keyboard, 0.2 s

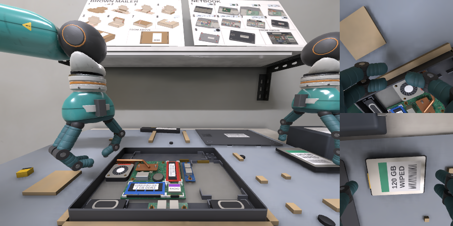R 362 125 284, 0 100 0, 0 0 -100, 114, tips 0 -66 145, 12 65 147, -12 65 147. L -158 136 230, 1 100 0, 53 -1 85, 22, tips 0 20 129, 12 -19 131, -12 -19 131. Base. Head 0 8. Camera 978, 0 14 99, 100 0 0

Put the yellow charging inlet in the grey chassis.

R> x1 L> a57 f1 s1 q17
